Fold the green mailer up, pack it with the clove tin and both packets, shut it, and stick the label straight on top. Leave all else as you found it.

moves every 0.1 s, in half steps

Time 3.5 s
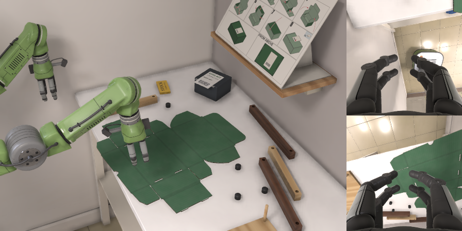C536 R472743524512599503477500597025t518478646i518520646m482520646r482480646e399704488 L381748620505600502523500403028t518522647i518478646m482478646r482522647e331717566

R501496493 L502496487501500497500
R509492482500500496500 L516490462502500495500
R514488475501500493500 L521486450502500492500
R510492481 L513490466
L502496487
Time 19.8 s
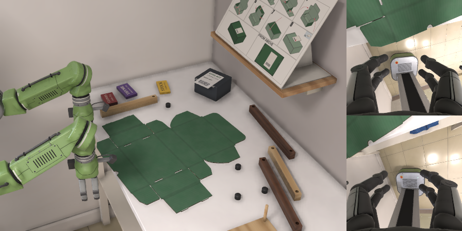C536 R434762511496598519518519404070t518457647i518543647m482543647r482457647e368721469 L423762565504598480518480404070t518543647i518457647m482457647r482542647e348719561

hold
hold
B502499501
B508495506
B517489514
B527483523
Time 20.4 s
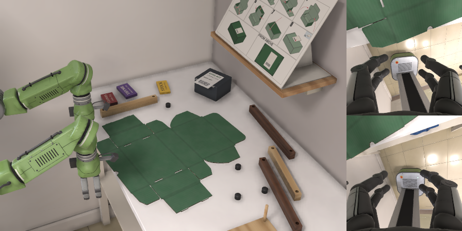C536 R436762513496598519520519404070t518457647i518543647m482543647r482457647e372721469 L425762566505598480520480404070t518543647i518457647m482457647r482542647e350719560

B537479530
L508502498501500502500 B545474536
B551471540
B555469544
B557468546
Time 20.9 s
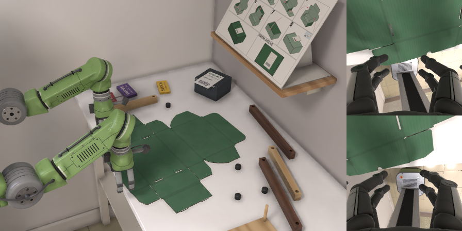C536 R461762522494598518532519407070t518457647i518543647m482543647r482457647e402721470 L443762573506598481533480408070t518543647i518457647m482457647r482542647e369719558

B558467547
B556468546
B554469544
B549472540
B543475534
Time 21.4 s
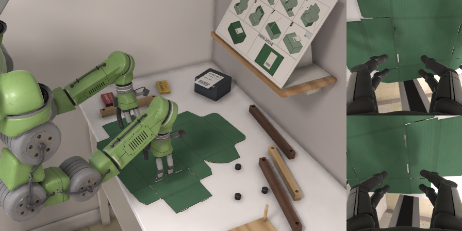C536 R488762537491598517547519414070t518457647i518543647m482543647r482457647e438721477 L462762585509598483547480414070t518543647i518457647m482457647r482542647e391719558

B534480528
L493498499 B525485521
B515491513
B506496505
hold
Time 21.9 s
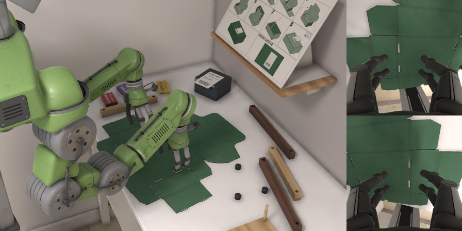C536 R498763545489598516553519417070t518457647i518543647m482543647r482457647e452721481 L469763591510598483553480417070t518543647i518457647m482457647r482542647e400719559

hold
hold
hold
hold
hold
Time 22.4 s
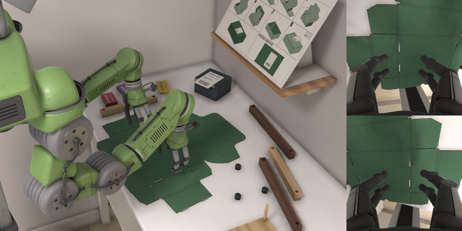C536 R498762545490598516552519417070t518457647i518543647m482543647r482457647e452721481 L468763591510598483553480417070t518543647i518457647m482457647r482542647e400719559

hold
hold
hold
Ri500501500m500501500r500499500 Lr500501500
R500506500497500499500t500494500i500507500m500507500r500493500 L499506498503500501500t500506500i500494500m500494500r500507500
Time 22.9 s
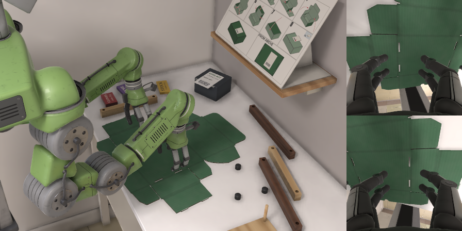C536 R498762545490598516552519417070t518457647i518543647m482543647r482457647e452721481 L468762591510598483553480417070t518543647i518457647m482457647r482542647e400719559

R499510498496500497500t500488500i500512500m500512500r500488500 L499510498504500503500t500512500i500488500m500488500r500512500
R497512499495500496500t500484500i500516500m500516500r500484500e496498502 L498512496505500504500t500516500i500483500m500483500r500516500e500498496
R497512499495500496500t500482500i500518500m500518500r500482500e496494502 L498512496506500503500t500518500i500482500m500482500r500518500e500496496
R497514499496500497500t500484500i500518500m500518500r500482500e499496503 L498514496506500503500t500516500i500482500m500482500r500519500
R496516497496498497500t500486499i500515499m500515499r500485499 L496514497505500502500t500514500i500485500m500485500r500516499
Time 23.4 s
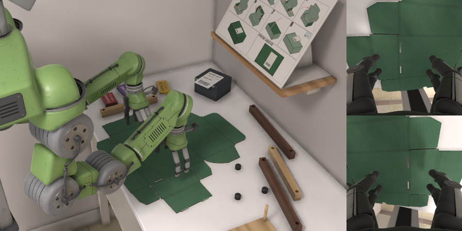C536 R498766545492599512553515416114t518435647i518565647m482565647r482435647e451720482 L468766590507599487553485417114t518565647i518435647m482435647r482565647e400719558

R497514499495498496500 L499512498505500502500r500509499
R497512499495500496500t500496500 L498512496505500502500t500505500
R499512498494500497500 L498512496506498503500
R499512498 L498512496505498504500
R497512499495500496500 L499512498505500504500
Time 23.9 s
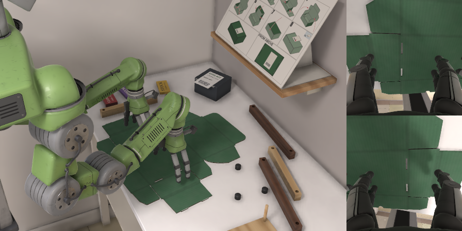C536 R498769545495600508554509416126t518426647i518573646m482573646r482427646e451722482 L468769590505600492554491417126t518575647i518426647m482426647r482574647e400721556

R497512499495500496500 L499512498505500502500t500499500
R497512499495500496500 L498514496505500502500
R497512499496500497500 L498514496506500503500
R497514499495500496500 L498512496506500503500
R497514499494498497500 L498512496505500502500
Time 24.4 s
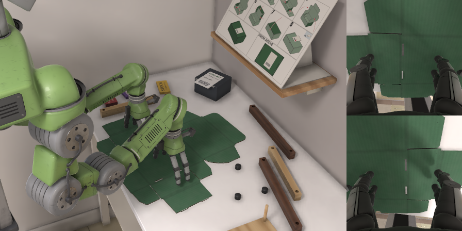C536 R497773545498600503554504416126t518426647i518573646m482573646r482427646e451723483 L468773590502600497554497416126t518574647i518426647m482426647r482574647e400723555

R497512499 L498512496504500503500
R499512498496500497500 L496512497505500504500
L499508498
L499502498
hold
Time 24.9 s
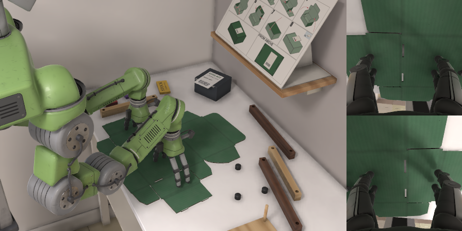C536 R497776544500600500555500416126t518426647i518573646m482573646r482427646e450724484 L468776590500600500554500416126t518574647i518426647m482426647r482574647e400724555

hold
hold
R497510499 L497510499
R497520499 L497520499
R499516498 L499516498
L501504497
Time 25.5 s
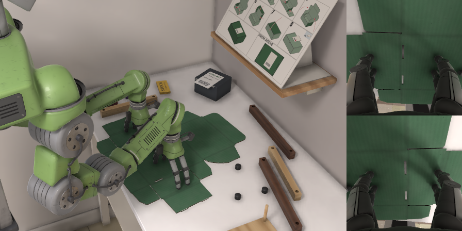C536 R497778545500600500555500416126t518426647i518574646m482574646r482426646e450725484 L468778590500600500554500416126t518574647i518426647m482426647r482574647e400725555

R505500488500498500500 L502500487502498499500
R512502480500496500500 L506500477502496499500
R515502474500496500500m500501500 L509500470500496500500t500501499
R516500471500496500500 L510502468500496500500
R516500471500496500500i500501501 L510500468500496500500
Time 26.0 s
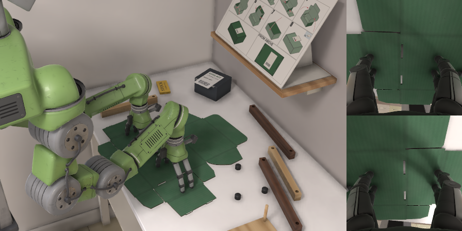C536 R501778540500600500557500418126t518426647i518573646m482574647r482426646e450725482 L470778584500600500557500418126t518574646i518426647m482425647r482574647e399725553

R514502475500496500500 L509500470500496500500
R508502485i500501500 L506500481m500501500r500501500
hold
L499500498
Rt500501500
R499498498t500503500i500498500m500497501r500504501 L499498498t500496501i500503500m500503500r500498500
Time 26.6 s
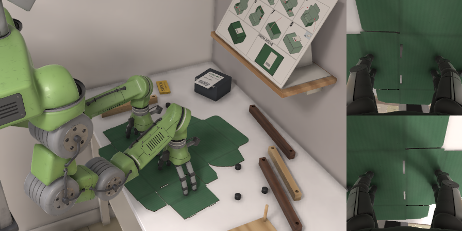C536 R502778537500600500558500419126t518426647i518574647m482574646r482426646e450726481 L471778581500600500558500419126t518574646i518426647m482426647r482573647e400725552

R501484497t500509500i500492500m500491500r500509500 L499482498t500490501i500509500m500509500r500492500
R501468497t500512500i500488500m500488500r500513500 L499468498t500487501i500512500m500512500r500489500
R502468499t500511500i500489500m500489500r500511500 L499468503499500498500t500490500i500510500m500511500r500490500
R504480498503500501500t500508500i500490500m500489500r500511500 L499480507496500497500t500493499i500510499m500511499r500490499
R509488500505500504500t500506500i500490500m500489500r500512500 L499488512495500498500t500495499i500510499m500511499r500490499
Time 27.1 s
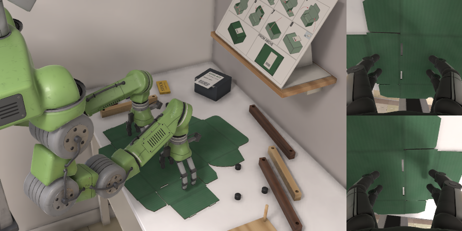C536 R503773537500600501558501419104t518440647i518560647m482560647r482441647e451723481 L471773581501600499558499419104t518560647i518440647m482441647r482560647e400722553

R513490500507500505500t500505500i500490500m500489500r500512500 L502490517494500497500t500495500i500510500m500511500r500490500
R520492499507500505500t500505500i500490500m500489500r500512500 L504492520493500495500t500494500i500512500m500513500r500488500
R521492498507500505500t500507500i500490500m500489500r500512500 L503492523492500493500t500493500i500512500m500513500r500488500
R521494498510500506500t500508500i500489500m500489500r500512500 L503494523492500493500t500492500i500512500m500512500r500489500
R521496498510500506500t500509500i500489500m500489500r500512500 L504496525492500493500t500492500i500512500m500512500r500488500
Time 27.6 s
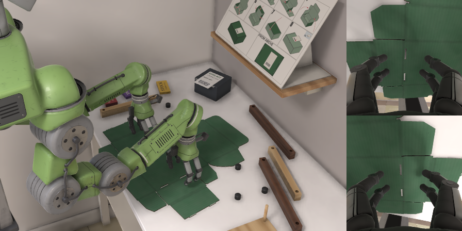C536 R508771537494600508558510419079t518450647i518545647m482543647r482459647e455722481 L472771587505600492558490419077t518550647i518457647m482459646r482543647e401721556

R524496499511500508500t500509500i500489500m500488500r500512500 L503496528489500492500t500492500i500512500m500512500r500488500
R526496498511500508500t500509500i500488500m500488500r500512500 L504498529489500492500t500491500i500512500m500512500r500488500
R527496499511500508500t500508500i500488500m500488500r500512500 L506498528489500492500t500491500i500512500m500512500r500488500
R526498498510500506500t500511500i500487500m500489500r500505500 L505498527491500491500t500488500i500511500m500505500r500489500
R525496496510500506500t500512500i500494500m500494500r500505500 L502496526491500491500t500488500i500505500m500505500r500495500
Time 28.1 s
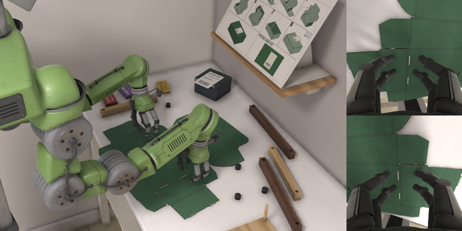C536 R515771537487598517557521421048t518464647i518528647m482526647r482475647e461721482 L474771594512598482557479421046t518536647i518474647m482475646r482526647e403720561

R523496497510500506500t500512500i500494500m500496500 L502494526492500493500t500488500i500504500m500503500r500496500
R520496496510500506500t500506498i500490497m500490497r500509497 L502496521492500493500t500495499i500509498m500508498r500491498
R519496497510500506500t500518494i500471489m500472489r500527489 L504496520492500493500t500483494i500528489m500527489r500472489
R517494498509500504500t500504500i500499500m500501500r500499500 L503496519493500495500t500496500i500499500m500500501r500499500
R517496498507500505500t500509499i500492498m500493498r500508498 L503494519493500495500t500490498i500508497m500509497r500492497
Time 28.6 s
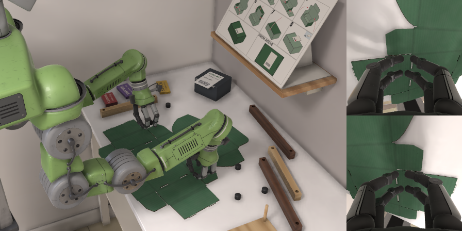C536 R520770537482595525556531423008t518483644i518507642m482507642r482492641e466719481 L475770600518595475555469423009t518517644i518493642m482492641r482507642e405719566

R517496498507500505500t500495503i500515505m500515505r500486505 L502496517492500493500t500505503i500485505m500486505r500515505e509502520
R519496497507502505500 L504496516492500493500
R517496498509500504500 L504496516493500495500t500505502
R517494498510500506500 L502496517493500495500
R516498496508500507500 L501498515492500493500
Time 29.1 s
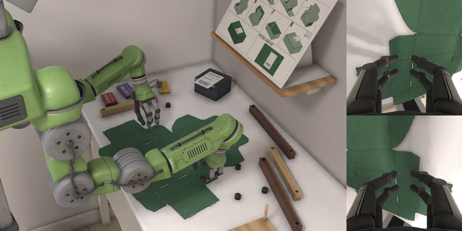C536 R525769537477592532554539425027t518479646i518521647m482521647r482479646e471718481 L477769604522592468553461425027t518522647i518479646m482479646r482521646e407718571

R516496496507500505500 L502496517492500493500
R516498496509500504500 L504496516492500493500
R515498499509500504500 L504496516493500495500
R517496498507502505500 L504498516493500495500
R516496496508500507500 L502498517493500495500
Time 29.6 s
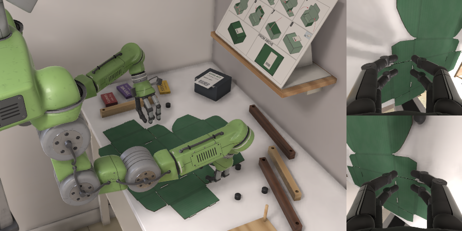C536 R530769537472588539551547428027t518478647i518522647m482522647r482479646e476717481 L478769609527588461551453428028t518522647i518478646m482478646r482522646e408717577

R516496496510500506500 L502496517492500493500
R516498496509500504500 L501496515493500495500
L500498509495500496500
R502498499
hold
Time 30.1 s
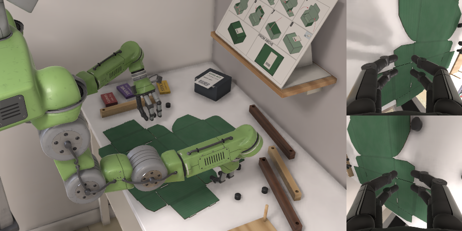C536 R533768536469585543550553431027t518478647i518522647m482522647r482479646e480716481 L479768612531585457549447431028t518522647i518478646m482478646r482522646e409716580

hold
R494512501487500493500 L502512492512500510500
R488526504475500484500 L504524486523500517500
R489534508473500478500 L504534486528500519500
R491534509476500481500 L504534491527500517500
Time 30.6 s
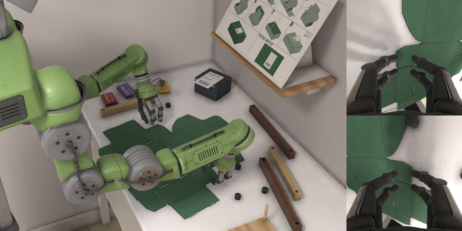C536 R532773537477592532554539425027t518478647i518522647m482522647r482478646e476718483 L480773611522592468553461425028t518522647i518478646m482478646r482522646e410718576

R493526508485500490500 L504526491517500511500
R492516506 L504514491
R493506508 L506506490
R491500509 L505502488
R490500507 L503498489
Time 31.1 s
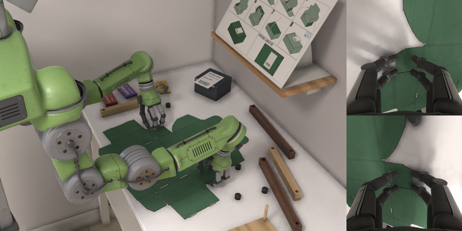C536 R531777539482595525555531423029t518478647i518523647m482523647r482478646e475719485 L481777609517595475555470422029t518522647i518477647m482477647r482522646e412719573

R490500507500500500500 L503500489
L502500492
R493498504i500496499m500496499 L502498495497500499500i500503500m500503500
R495492503507500505500i500495499m500495499 L500492496493500495500i500504500m500505500
R496486502512500510500i500494499m500495499 L500486496488500490500i500505499
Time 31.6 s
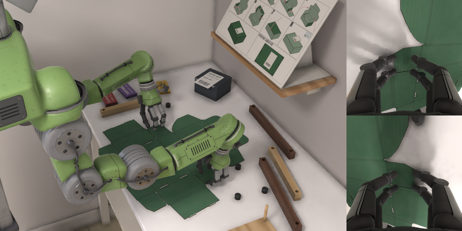C536 R530776540482595526555532423031t518478647i518526647m482526647r482478646e474719485 L482776608518595474555468423033t518522647i518474648m482474648r482522646e412719573

R499478498519500515500i500493499m500494499 L499478498481500485500i500507499m500507499
R499472498525500516500m500493498 L499472498475500482500i500508498m500509498
R496470500529500521500i500491498m500492498 L500470496471500479500i500510498e494492528
R495466503532500522500i500490498m500491498 L502466495470500477500i500510497m500511497e494494528
R492464506532500522500m500490498e522494486 L506466490468500478500i500511497m500512497
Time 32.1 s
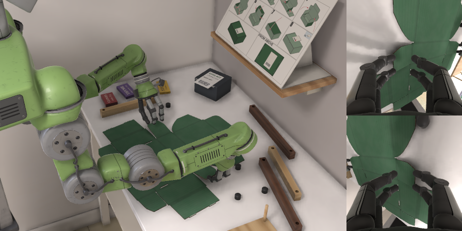C536 R530769540469584544549554431032t518478647i518526647m482526647r482478646e479716481 L481769608531584456549446431033t518522647i518474648m482473648r482522646e409717579

R489466513530500523500i500489497m500489498e519498490 L509466484468500478500i500512497m500512497
R482468521530500523500i500490498 L515468476471500479500m500511498
R478470527529500521500 L518470470472500481500
R474472532523500517500i500498500 L522472465475500484500i500501500m500501500
R471474536518500513500i500502501m500502501 L525474462481500485500i500497501m500498501
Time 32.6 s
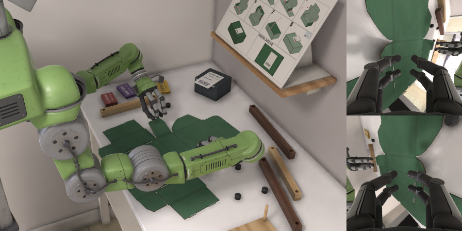C536 R526760545456566562538575446020t518478647i518515645m482515645r482478646e481715480 L486760603543566438538425447021t518522647i518486645m482486645r482522647e409714582

R467482540514500509500i500506501m500505501 L525480457487500489500i500494502m500494502
R465490541510500506500i500507501m500506501 L527490452492500493500i500493502m500493502
R466502543i500505501m500505501 L529502453
R468512542500500500500i500503501 L529510457500500500500
R479512529 L520512469m500498500
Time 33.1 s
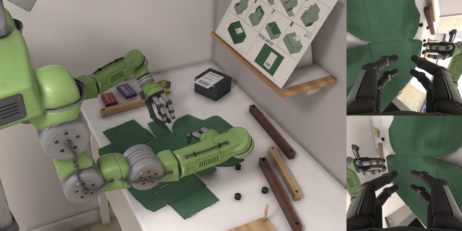C536 R518759557453560565534580451027t518478647i518521646m482521646r482478646e477717483 L494759591546560434535420451028t518522647i518479647m482479646r482522647e410716577

L507504487
R505492488m500501500 L491492509
R516482471503500501500 L479482525498500496500
R532482449504500503500 L462482547
R545488431501500502500e534484479 L449488566e491486539
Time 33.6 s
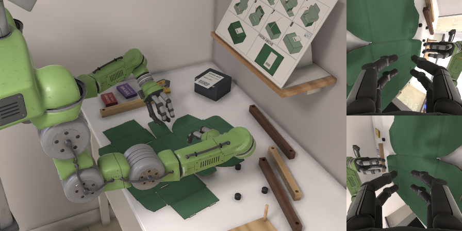C536 R521757553453559566534581452027t518478647i518522647m482522646r482478646e479715481 L491757595547559434534419452028t518522647i518479647m482478646r482522647e409715579

R555504424492496498500 L446504578504502507500
R556518430485492497500 L455518578507508514500
R544524454480484501500 L475524559507516521500
R527524479476478506500 L490526532502522526500
R518522495475474509500 L499522516499526528500
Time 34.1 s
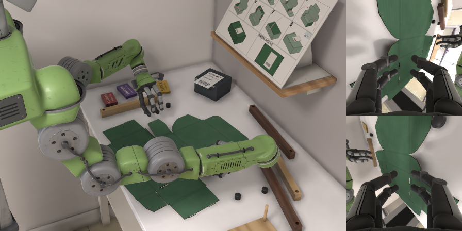C536 R533762539446565553538575446027t518478647i518522647m482522646r482478646e494707482 L482762611532566432539425446028t518522647i518478647m482478646r482522646e415707593

R512520498476476510500 L500518509498524526500
R505508497483484507500 L498508505499516516500
R498500496e516496514 Le518502513
Re502510504
R491496496 Le503512501
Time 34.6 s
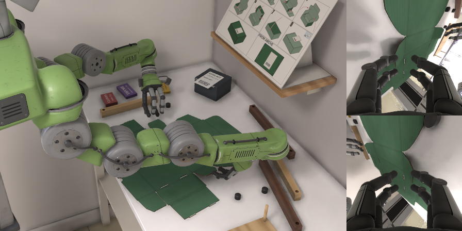C536 R535765538437568538541571442027t518478647i518522647m482522646r482478646e504700488 L481765613515567428541429443028t518522647i518478647m482478646r482522647e424700600

hold
R497498499500500500500 L498500496
L501498497500500500500
R497498499 L499498498
hold
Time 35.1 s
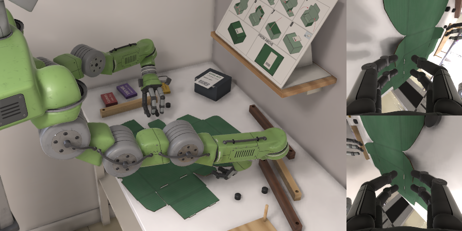C536 R535765538437568538541571442027t518478647i518522647m482522646r482478646e504700488 L482765613515568428541429442028t518522647i518478647m482478646r482522647e424701600

hold
hold
hold
hold
R494496497 L497496495
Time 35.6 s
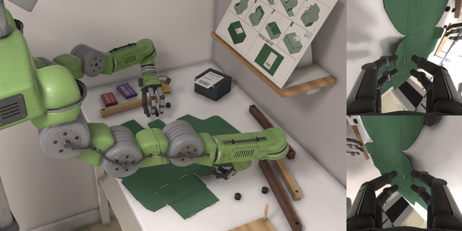C536 R534765538437568538541571442027t518478647i518522647m482522646r482478646e504700488 L481765613516568428541429442028t518522647i518478647m482478646r482522647e424701600

hold
hold
hold
hold
R499522494 L492524502
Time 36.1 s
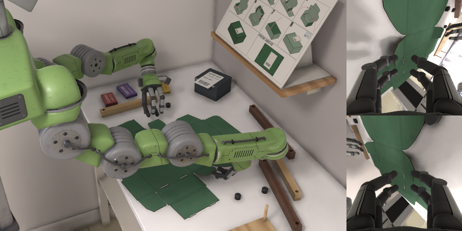C536 R534764538437568538541571442027t518478647i518522647m482522646r482478646e503700488 L481764612516568428541429442028t518522647i518478647m482478646r482522647e424701600

R502544492t500503500i500497500m500498500r500502500 L489548506t500497500i500503500m500502500r500497500
R494546501t500505500i500495500m500495500r500504500 L497548495t500495500i500505500m500505500r500495500
R484528517t500505500r500504500 L512530480t500495500
R475514525499500498500t500505500i500495500m500495500r500504500e483522516 L517512468503500501500t500495500i500505500m500505500r500495500e509522479
R473500526496500497500t500505500i500495500m500495500r500504500e478524514 L516498467504500503500t500495500i500505500m500505500r500495500e507522474
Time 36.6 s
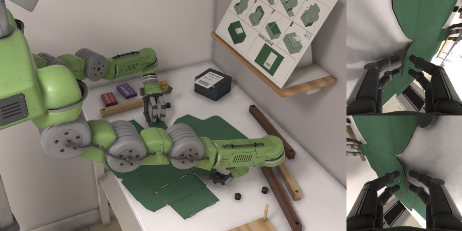C536 R533773541437568538541571442017t518484647i518517647m482517646r482482646e504705490 L483774610515568428541429442018t518517647i518483647m482482646r482517647e425705600

R473494526495500496500t500505500i500495500m500495500r500504500 L515492465506500503500t500495500i500505500m500505500r500495500
R475494525494500494500t500505500i500495500m500495500r500504500 L514490467507500505500t500495500i500505500m500505500r500495500
R482494514495500496500t500505500i500495500m500498500r500504500 L508492477t500495500i500505500m500502500r500495500
Rt500505500i500495500m500501500r500504500 Lt500495500i500505500m500499500r500495500
Rt500505500i500500499r500504500 Lt500495500i500500499r500495500
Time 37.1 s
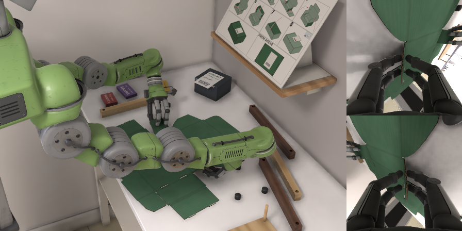C536 R529773545439571535544567439004t518492647i518511647m482513647r482488646e498709492 L486773605513571431543433439004t518509647i518489647m482487647r482510647e426709594

Rt500504500i500501499r500504500 L498498496t500495500i500499500r500495500
Rt500503500r500504500 Lt500499499i500503499m500502499r500499499
Rr500505500 Lt500489494i500521491m500520492r500483491
Rr500505500 Lt500478486i500537478m500535480r500469479
Rt500506497i500490496m500490496r500508496 Lt500471479i500543467m500541471r500462469
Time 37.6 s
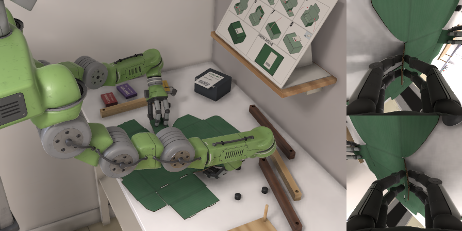C536 R529773545439571535543567440002t518496647i518513647m482515647r482494647e498709492 L487773605513571431543433440000t518505646i518492646m482491645r482504645e426709594

Rt500518489i500473486m500473486r500523485 Li500541469m500538473r500463471
Rt500528481i500460474m500460474r500535473
Rt500529479i500459471m500460472r500535471 Li500541469
R496498497r500534472 Lt500473481
Rm500461473r500534473
hold
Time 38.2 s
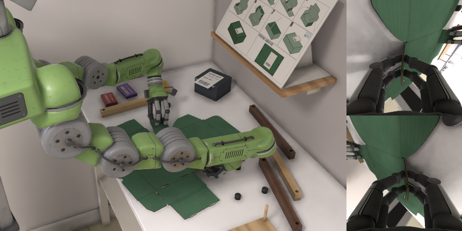C536 R529773546439571535543567440000t518498645i518510645m482511645r482498643e498709492 L487773605513571431543433440000t518504645i518492646m482491645r482503644e426709594

R496496497502500499500 L496496497504500498500
R493492495508500489500 L493492495511500487500
R485488490515502476500 L487488489519498476500
R479484486522502468500 L480484483523498467500
R476482485526500464500 L478482484524500465500
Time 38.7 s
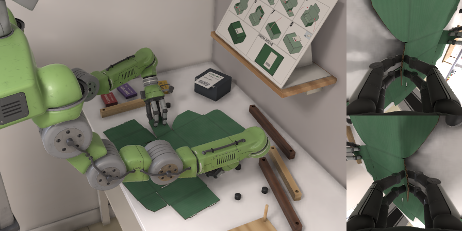C536 R528771545450575543552566446000t518498645i518510645m482511645r482498643e488718486 L485771604524576439534435432000t518504645i518492646m482491645r482503644e417718585

R478486484530498463500 L477486487521504459500
R483494484532496467500 L480494492518506457500
R488500486535492472500 L481500494512510455500
R490502485539488475500 L482500496510512454500
R490502485540484477500 L482500496510516454500
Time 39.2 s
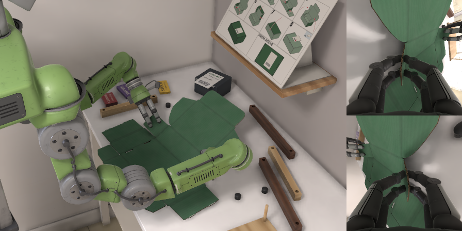C536 R524769541468571563573561468000t518498645i518510645m482510645r482498643e472731476 L481769602549570448506438422000t518503645i518491646m482491645r482504644e402731574

R490502485540480477500 L484502495511518456500
R493504486538476478500 L485502497512522458500i500542468
R495506487533474478500 L487504498512526462500
R497506490531472477500 L489504501513530464500
R498506492528468476500 L491506500513532466500
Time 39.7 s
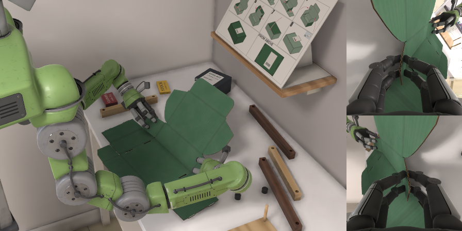C536 R523770538466555576587550503000t519499644i518511645m482510645r482497644e470736471 L478770602560556443469450419000t519503644i518491646m482492645r482504644e397735573

R498506492526466477500 L492506502514534467500
R498506492524466476500 L493504499514536467500t500475483i500543467
R496504493522466473500t500526482i500458470m500463473r500536472 L493502499517536468500
R497502495520466469500 L495502498521534471500t500476484r500462470
R498502496519468467500 L495502498525534471500
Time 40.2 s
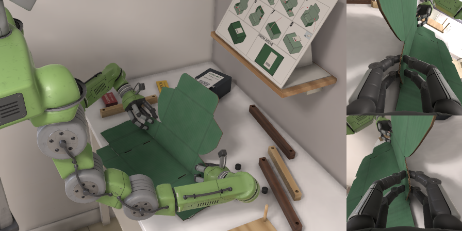C536 R523771537455546577589526538000t519500644i518511645m482509645r482497645e476734472 L476771602557545432436474428000t519502643i518490645m482492645r482505645e399734579

R498500496518468466500 L496500497528532472500
R495500496517468464500t499525483r500537470 L496500497528530472500i500543469m500537472r500461469
R495500496514470463500 L496500497531530472500
R494500497513474461500 L494498497532528471500
R494500497514474459500 L494498497535526472500t499477485m500537471r500461467
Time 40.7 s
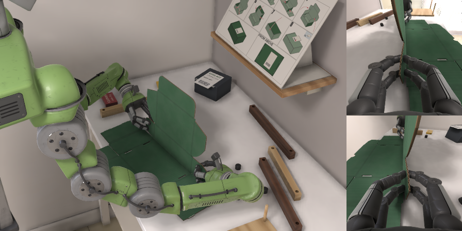C536 R522771536449545573579491560000t519500644i518511644m482509646r482497645e479733473 L475771601553545428417509445000t519502643i518490645m482492646r482505646e401733582

R494500497514476459500i500459472m500462471 L493498495535524472500
R494498497514476459500 L494500494536524474500
R494498497512478458500 L494498494536522474500
R493498499511478456500 L497498495537522476500
R493498499509478457500 L496498493538524478500i500541471m500538470
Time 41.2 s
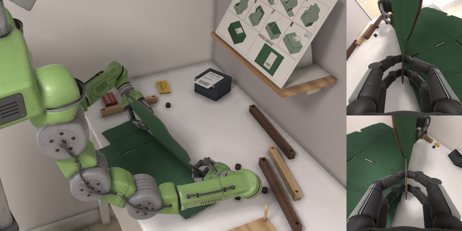C536 R520771535449550571556456571000t518498644i518510644m482510646r482497645e477735473 L474771600550550429415544470000t518504644i518492644m482492646r482504645e401735580

R493498499507476458500i500461474m500461470 L496498493539524479500
R491496500504478457500 L498498492539522479500
R491496500506480456500e476522501 L497498490540520481500i500540473e497506486
R488498499505482454500e482516500 L494498489540518481500e489524470
R485498497505486454500e460526496 L493498488541514478500e491520480
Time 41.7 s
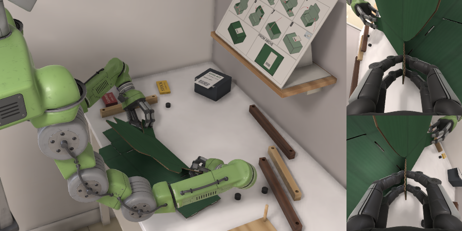C536 R519771535455561565519435574000t518497645i518509644m482510646r482497645e473738473 L473771599547561436424564506000t518505645i518493644m482492646r482504645e400738575

R484498495507488453500 L491498487542512478500
R484500495508490455500i500463475 L490500485542510478500
R486502496506492465500 L491504487534508482500
R491504496503498480500i500461475r500537469 Lt500476485i500541472m500537470r500460466e484524479
hold
